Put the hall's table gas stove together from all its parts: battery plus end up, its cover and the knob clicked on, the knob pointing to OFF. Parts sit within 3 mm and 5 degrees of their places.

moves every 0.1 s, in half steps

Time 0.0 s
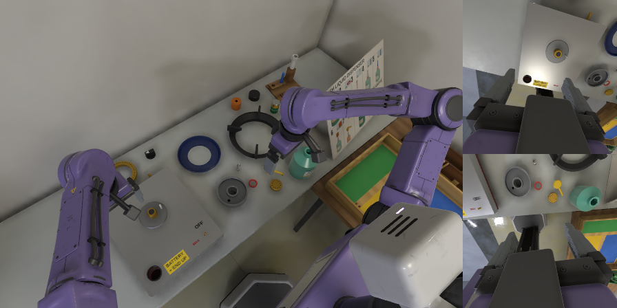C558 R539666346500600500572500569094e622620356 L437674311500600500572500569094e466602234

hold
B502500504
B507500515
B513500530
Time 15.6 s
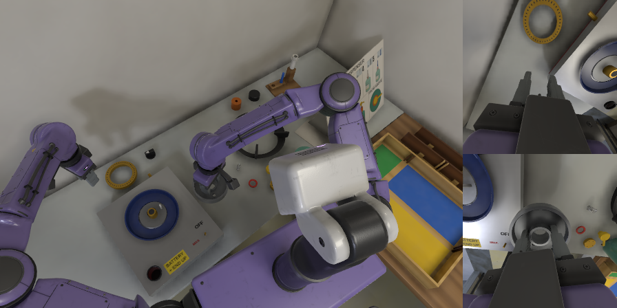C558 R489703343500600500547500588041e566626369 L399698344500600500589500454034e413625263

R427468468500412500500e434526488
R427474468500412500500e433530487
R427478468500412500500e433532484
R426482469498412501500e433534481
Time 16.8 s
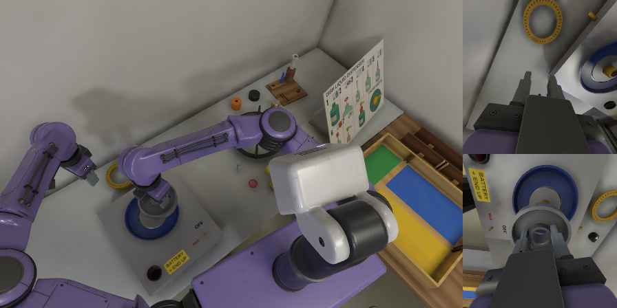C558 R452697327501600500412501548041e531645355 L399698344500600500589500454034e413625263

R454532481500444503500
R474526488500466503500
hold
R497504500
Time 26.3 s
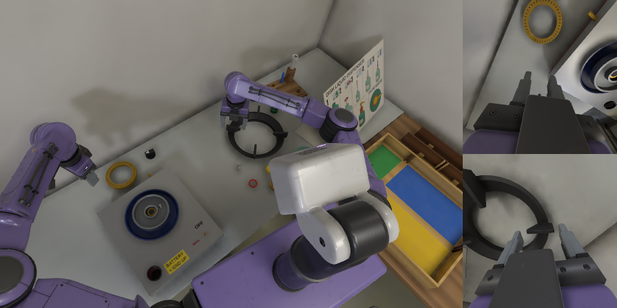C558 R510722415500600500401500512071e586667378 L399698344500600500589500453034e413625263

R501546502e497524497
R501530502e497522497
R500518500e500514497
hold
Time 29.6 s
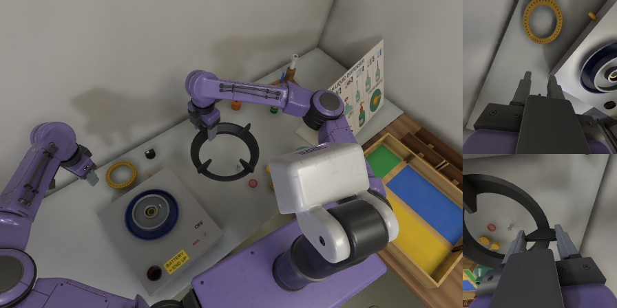C558 R483694386500600501430499572057e566647376 L399699344500600500589500454034e413625263

R408476395499562498500
R408478395499562498500e411456453
R408484395497564497500e407468446
R408490392496564498500
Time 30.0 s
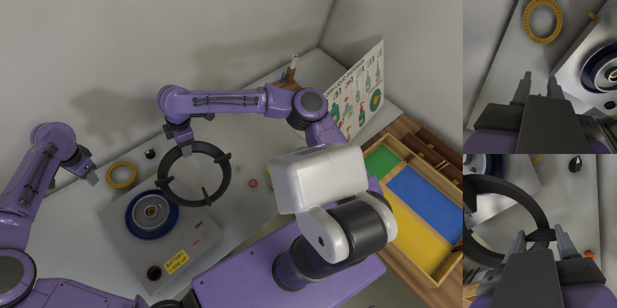C558 R467691369500600502463499593057e551640369 L399698344500600500589500454034e413625263

R407500393496564498500
R411508395497560500500e413492428
R426518413497550500500e429506437
R445526434496536501500e449516454
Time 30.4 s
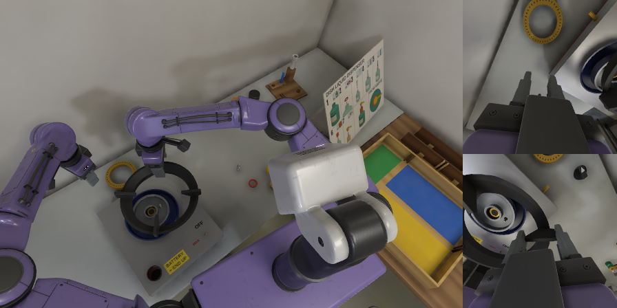C558 R452693352501600502499498600057e535637357 L399699344500600500589500453034e413625263

R470520463494520500500e471510473
R487510482e488506486
hold
hold
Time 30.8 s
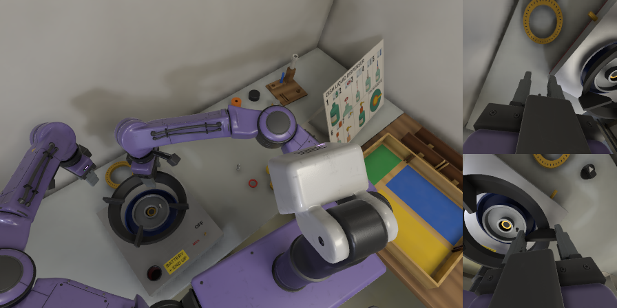C558 R448696347501600502508498600057e531638353 L399699344500600500589500453034e413625263

R502496499496500501500
R502496499494500502500
hold
hold
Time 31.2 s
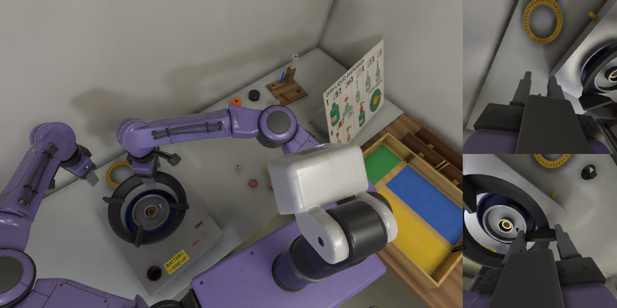C558 R448696347501600501508499600057e531638354 L399699344500600500589500454034e413625263

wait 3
R502494496
hold
R502494496494500502500
hold
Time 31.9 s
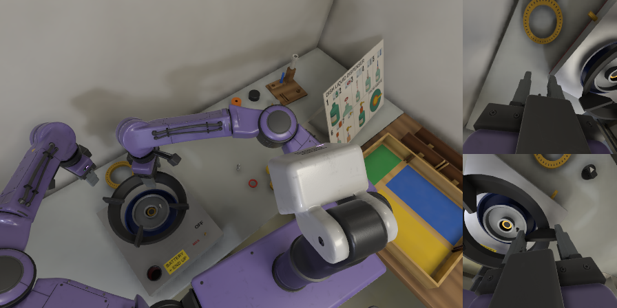C558 R448696347500600501508499600057e531638354 L399699344500600500589500454034e413625263

hold
hold
R502512499
R500528500
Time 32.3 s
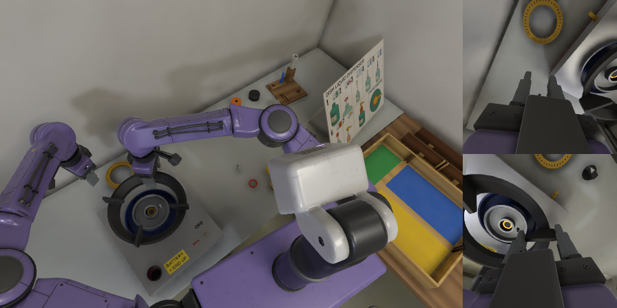C558 R448696347500600500508500600057e532639354 L399699344500600500589500454034e413625263

R500546500
R502552499
R502548499496500498500
R503538497e495526504
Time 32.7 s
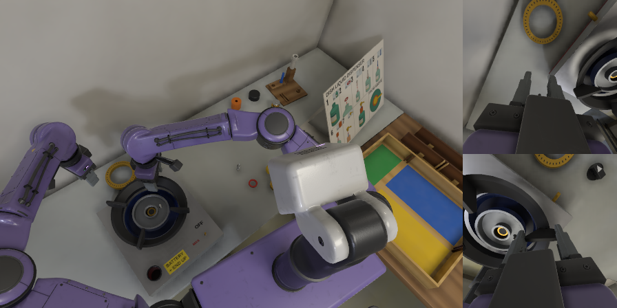C558 R447705347500600500508500600057e531642355 L399699344500600500589500454034e413625263

R502528499e497522503
R502522499e501516504
R502512499e500510503
Re500506503
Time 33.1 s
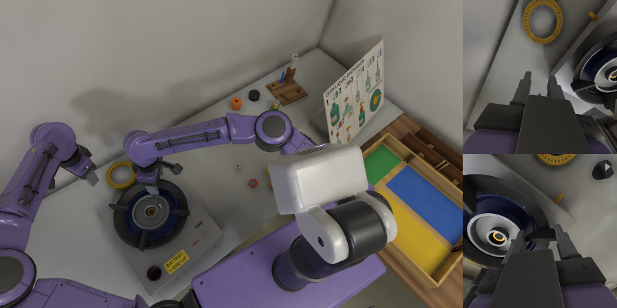C558 R447710347500600499508501600057e531645355 L399699344500600500589500454034e413625263

hold
hold
hold
R502504499501500502510
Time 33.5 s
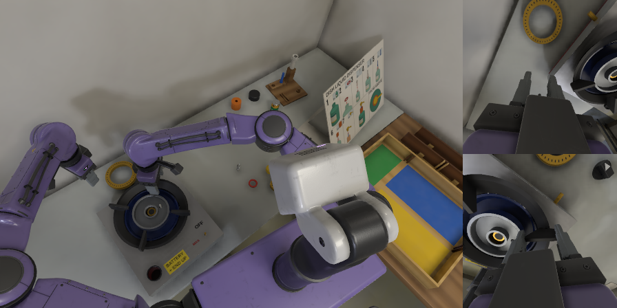C558 R447710347500600500508500600057e531645355 L399699344500600500589500454034e413625263

R502504499501500502509
hold
hold
R500496500 L501502502
R500476500 L511512509500498500500
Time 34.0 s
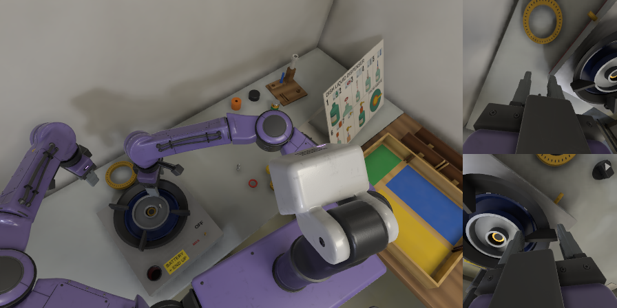C558 R448711347500600500508500600066e531645355 L399699344500600500589500454034e413625263

R501450502500502500500 L523526520500496500500
R513422512500510500500e518460505 L539544535500492500500
R528406526501520502500e533450516 L551560549500490500500
R552414550501538504500 L558572558500488500500
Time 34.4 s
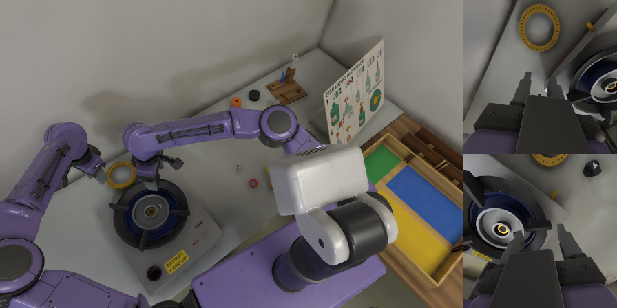C558 R449700349499600500513500599066e533639356 L405705349500600499590500457034e414626269

R572432573501552507486 L561578561500488500500
R588456588501564507500e599450552 L561582558500486500500
R594472596502570509500e606456548 L557582553503488500500
R598484597504572507500e606466543 L547574541503490500500
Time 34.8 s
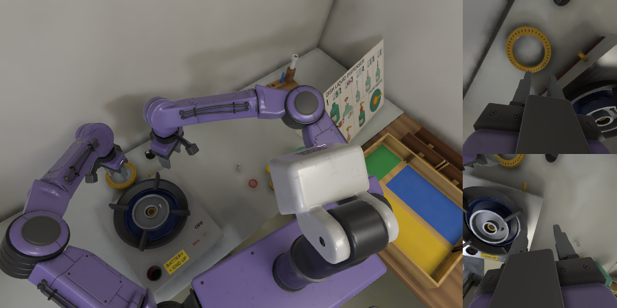C558 R462690362495600502545500589052e549630364 L415719359500600499593499464034e418631282

R598490597505572506500e604470534 L532558530
R598496597505572506500e599476525 L517536517
R598502597507572505500e594480519 L509518508500498500500
R600506599507572505500e588482513
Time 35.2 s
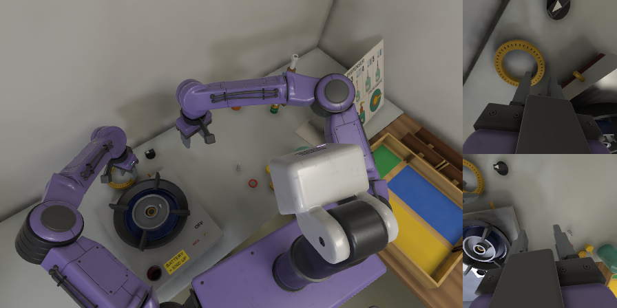C558 R479689379493599508578500563052e566626369 L419726363500600500594500466034e420635287

R600508599508572503500e583484507 L500500500
R600512599508572503500e575488504
R600514599510572502500e567492500
R598516597510570502500e558494500
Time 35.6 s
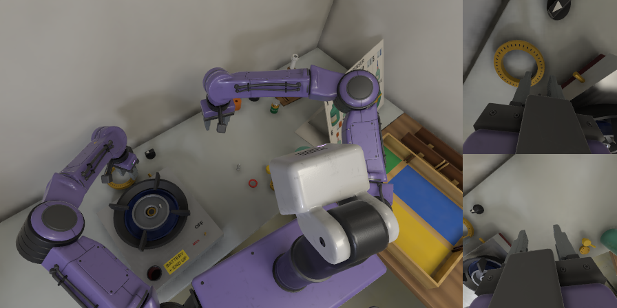C558 R496691395496599516597500525052e579624370 L419727363500600499594500467034e420635287

R600518596510570499500e551496498
R600520596510570499500e544500499
R603522596509572498500e535504501
R601524595510570496500e527506500
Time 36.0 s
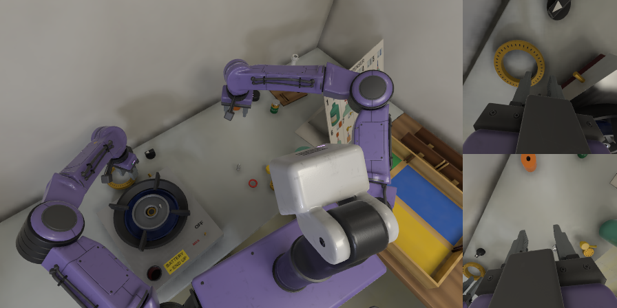C558 R513695412503598521599500484052e588624370 L419727363500600499594500467034e420635287

R601528595510570496500e518508503
R600530593509570495500e510512505
R600534593509570495500e501516507
R600538590508568493500e494522511
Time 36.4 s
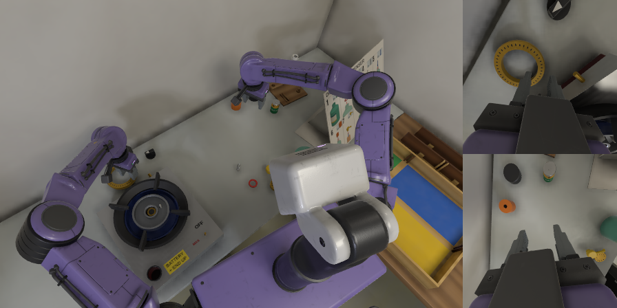C558 R530700428515596522584500445052e590626371 L419726363500600499594500467034e420635287

R599542589509568492500e485528513
R595550584508566493500e476536518
R588558580506562492500e469546519
R570560561505548493500
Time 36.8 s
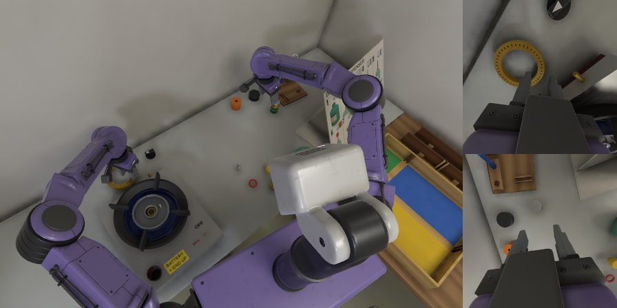C558 R546708442526595517556500417052e587631374 L419726363500600499594500467034e420635287

R548558543503534495500
R524540521
R511520509
hold
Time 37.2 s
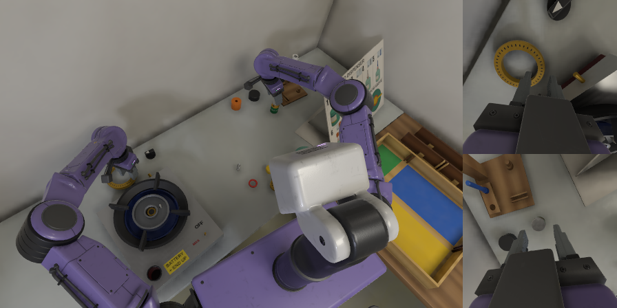C558 R553715448531594514543499410052e583637376 L419727363500600499594500467034e420635287

hold
hold
hold
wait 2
R497500500
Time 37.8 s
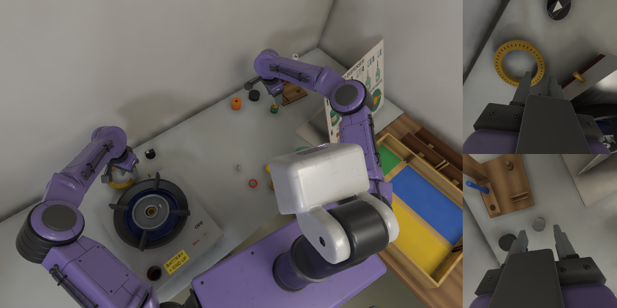C558 R553715448531594514543500410052e583637376 L419727363500600499594500467034e420635287

hold
hold
hold
hold
L503510500
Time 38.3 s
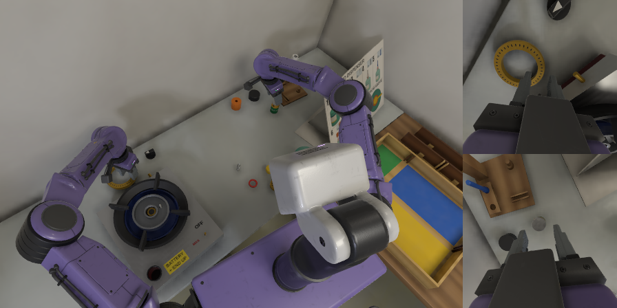C558 R553715448531594514543500410052e583637376 L419727363500600499594500467034e420635287

L504524499
L504538499
L503546500
L500542500e497526505
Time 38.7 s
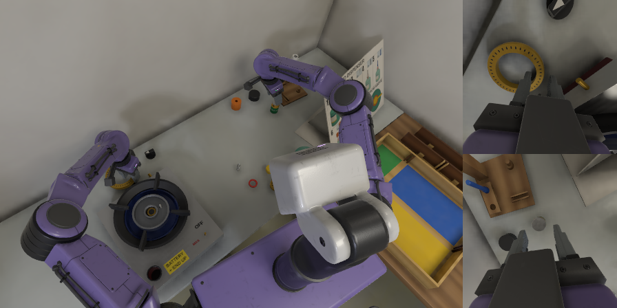C558 R553715448531594514543500410052e583637376 L419733363500600499594500466034e421637289

L500534500
L500520500
L500510500
hold
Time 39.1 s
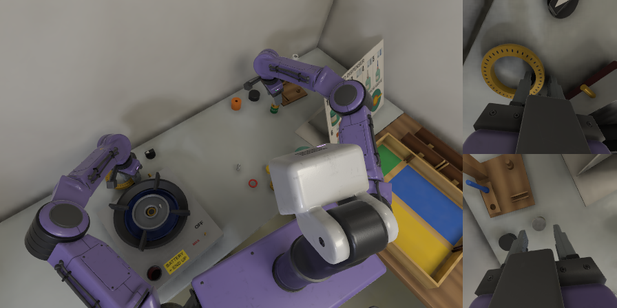C558 R553715448531594514543500410052e583637376 L419736363500600499594500466034e420640290

hold
L500500500500500500466
R500500500
hold
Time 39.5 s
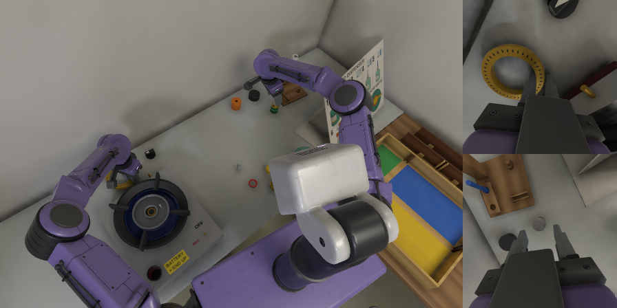C558 R553715448531594514543500410052e583637376 L419736363500600499594500466018e420640290

hold
L500496500
L500478500
L500452500
L502416499
L505390493
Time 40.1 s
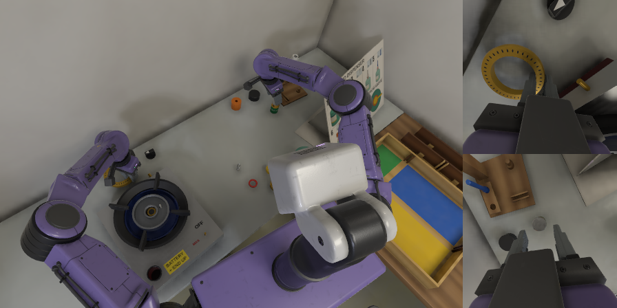C558 R552716448531594514543499410052e583637376 L419730363500600499594499467018e420637288

L512376484501504502500e497436457
L523374472500506500500
L536382456500508500500
L546392441500510500500
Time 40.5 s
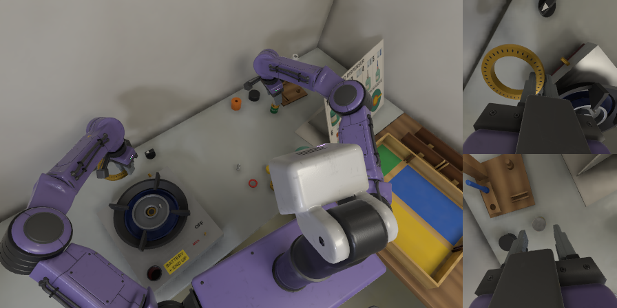C558 R552716448531594514543499410052e583637376 L422710359500600500593500464018e420625280

L559408427500512500500
L568424417500514500500e496450419
L574442409498516501500e494460417
L577458403498516501500
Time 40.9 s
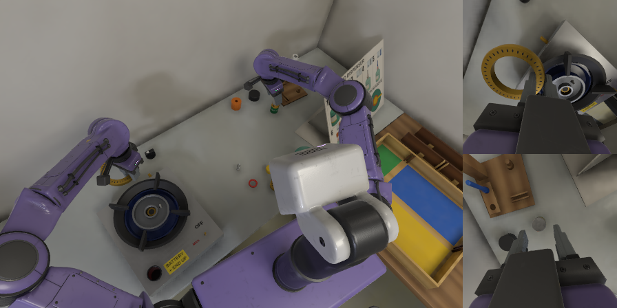C558 R553715448531594514543499410052e583637376 L433696346500600501591500458018e419616267

L581474398497518500500
L582486396499518498500
L583504398499518498500e493492434
L579518402500516500500e492500446
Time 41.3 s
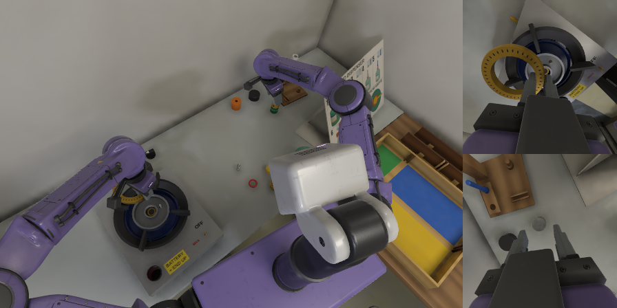C558 R553715448531594514543499410052e583637376 L446693329500600500586500449018e419612254

L563534421498514501500e492506467
L545540445
L525530470499506498500
L511516488
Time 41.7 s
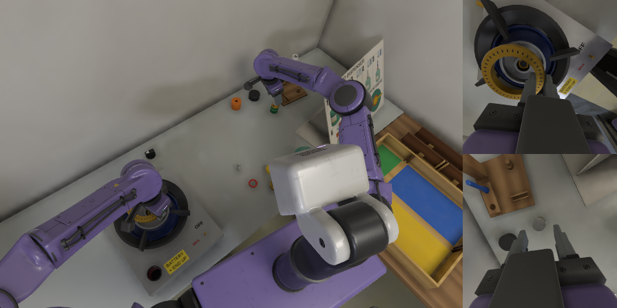C558 R553715448531594514543500410052e583637376 L455699318500600500583500444018e418613250

hold
L502500499501500502500
hold
hold
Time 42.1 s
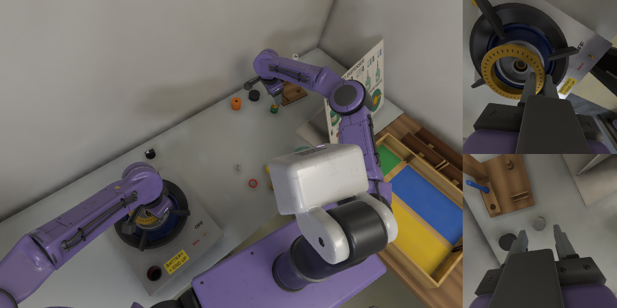C558 R552715448531594514543500410052e583637376 L455700318500600500582499443018e417614250

L500498500
L500508500
L499526498
L502542499
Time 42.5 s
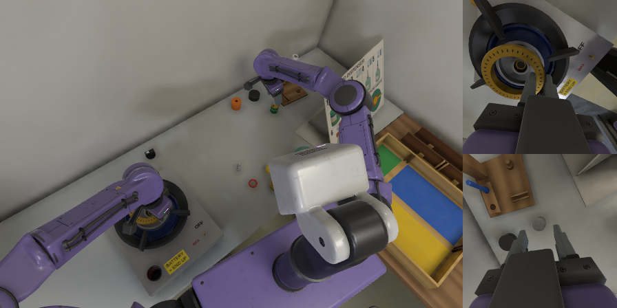C558 R553715448531594514543500410052e583637376 L455702318500600500582500443018e417614250

L500546500
L500542500
L500534500
L502526499
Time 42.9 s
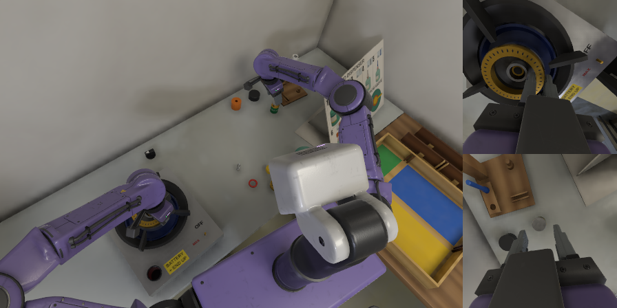C558 R553716448531594514543499410052e583637376 L455709318500600500582500443018e417615254

hold
hold
hold
hold
L500504500500500500510
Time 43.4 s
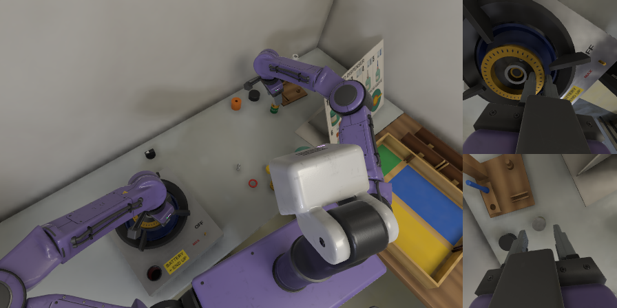C558 R553715448531594514543500410052e583637376 L455711318500600500582500443018e417616255

hold
hold
hold
L499486498
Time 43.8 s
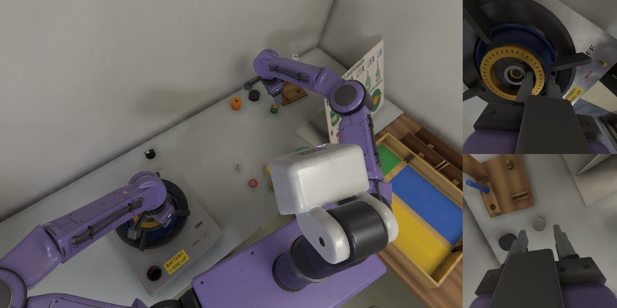C558 R553716448531594514543499410052e583637376 L455711318500600500582500443028e417616255

L499462498e501494480
L512436505e508484479
L536420514502498499500
L566426527505494496500
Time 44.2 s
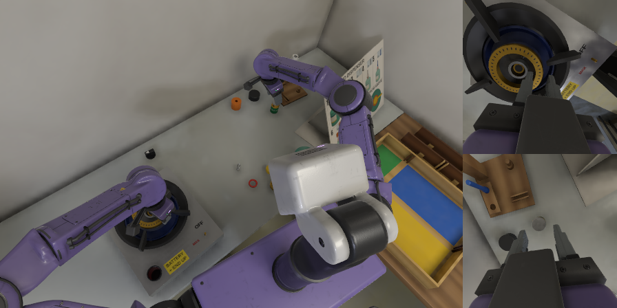C558 R552715448531594514543500410052e583637376 L457703318500600500582500443028e418613253

R501500502 L595448539506492495500
L592474539506492495500e533478559
L563490527e497516548
L529498512e461554529
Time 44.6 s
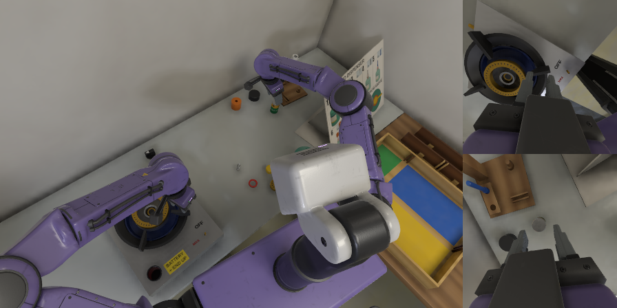C558 R553716448531594514543500410052e583637376 L471696324502600503585500447028e423609260

Le445574516
Le447580512
Le452580512
Le458580513
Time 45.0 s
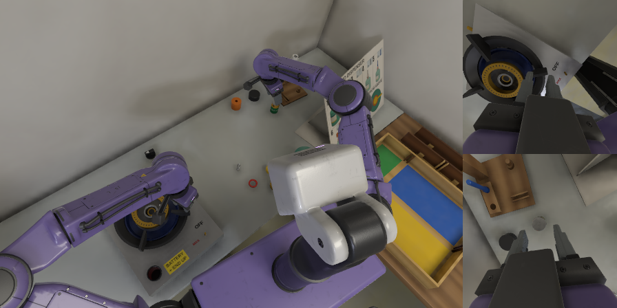C558 R552715448531594515543500410052e583637376 L472696324503600504585499447028e415621263

Le464580513
Le469580514
L515504508503498500534e485564529
L556510525506494498500e511532562
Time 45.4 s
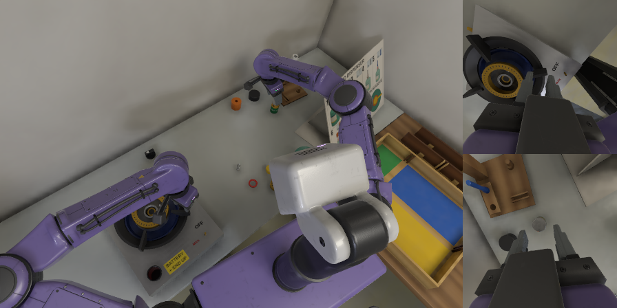C558 R552715448531594515543500410052e583637376 L473696325503600504585500447036e410634266

L597518540507492496500e536506593
L621524551509490495500e554496610
L628530553509490495500e566496612
L627536551510490494500e576500609
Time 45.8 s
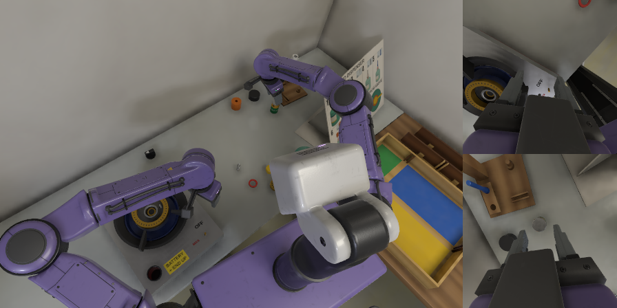C558 R553716448531594514543500410052e583637376 L490700332504600508588500452062e417635283

L624540551510490494500e581504602
L624542551510490494500e587512597
L624546551510492494500e595516590
L624548551512492495500e598520582
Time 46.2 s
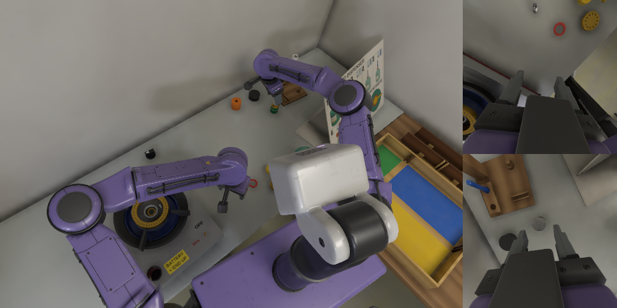C558 R553715448531594515543500410052e583637376 L511706341507599514590500457062e432636300

L621552551512490495500e600522572
L620552549512490495500e608528565
L619556550510490494500e611534557
L617558549512492495500e606546548
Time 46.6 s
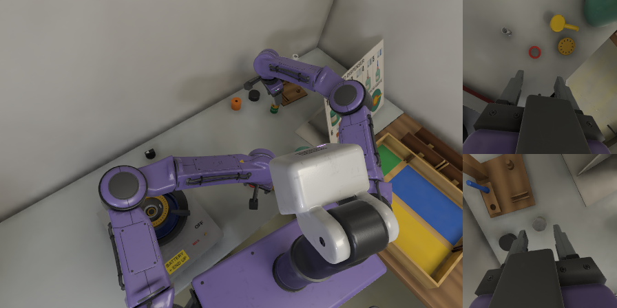C558 R553715448531594515543500410052e583637376 L531715349508598520593500462062e450640311

L606558545510492496500e601556539
L587554536510494496500
L559544525
L532526515
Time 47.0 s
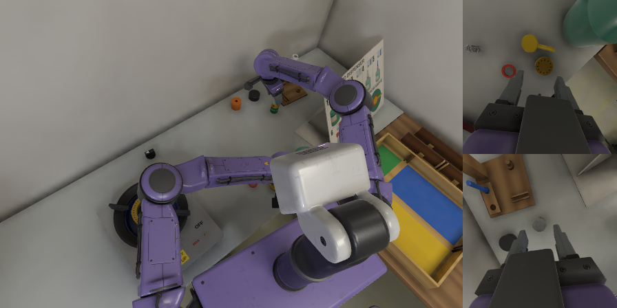C558 R553716448531594514543500410052e583637376 L547724356509597525594500466062e465649317

hold
hold
hold
hold
hold
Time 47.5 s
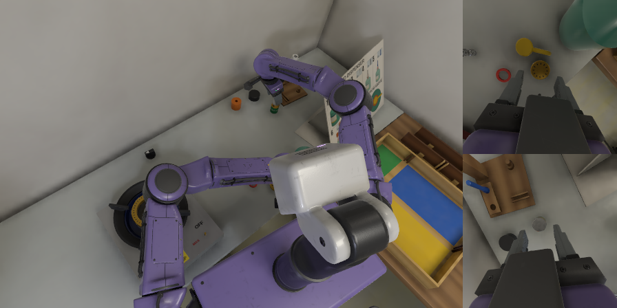C558 R553715448531594514543500410052e583637376 L549726357509596526594500466062e467649317

L501512502500498500500
L504524505
L505540509
L505546512e514532504
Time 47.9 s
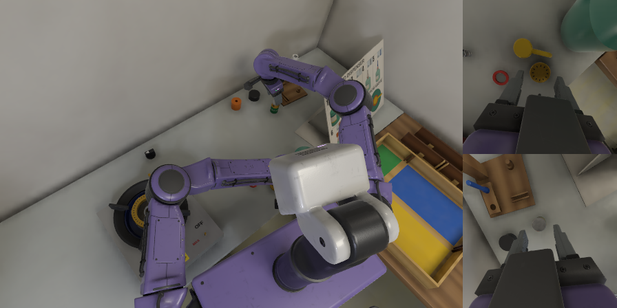C558 R553715448531594514543500410052e583637376 L549730358509596526594500467062e468651317

L504542510
L502532509
L502518506
L501510502
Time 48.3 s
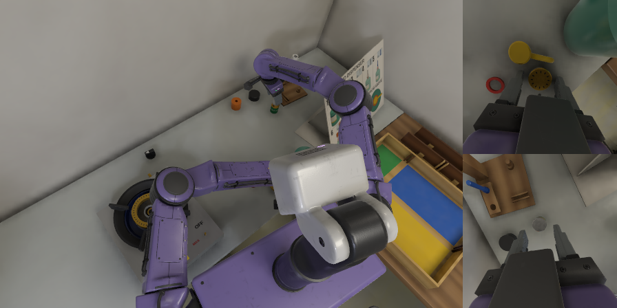C558 R553715448531594514543500410052e583638376 L550735359509596526594500467062e470655318

hold
hold
hold
L500500500500500500460
L500500500500500500460
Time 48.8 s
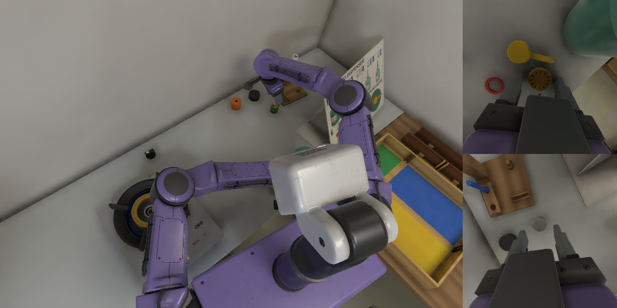C558 R553715448531594514543500410052e583638376 L550736359509596526594500467050e470655318

L500500500500500500460
L500500500500500500490
L499486498500500500490
L496462498500500500490
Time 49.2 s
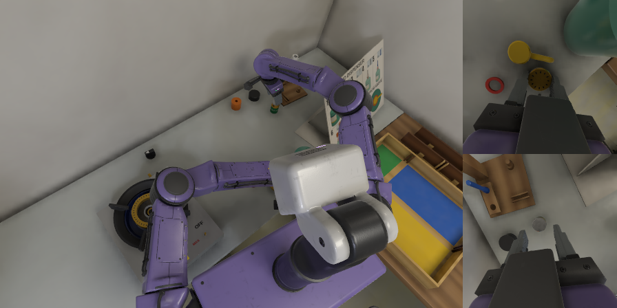C558 R553716448531594514543500410052e583638376 L550735359509596526594500467044e470655318

L482432495500492500500e478460496
L458408486500482500500e455440489
L431402478500470500500e438426480
L408406471500462500500e424420471
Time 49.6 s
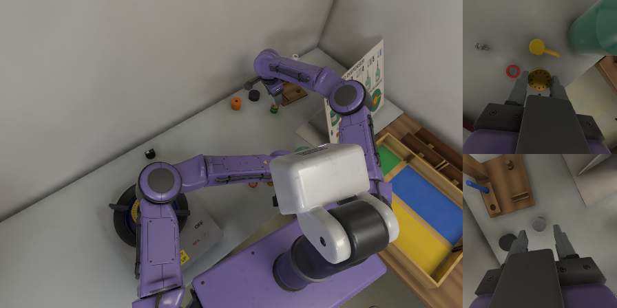C558 R553716448531594514543499410052e583638376 L542720357507596527597500477044e464646316

L396418466500456500500e422420462
L391428463498452501500e421424455
L388440463498452501500e426430448
L388446463498452501500e430436444
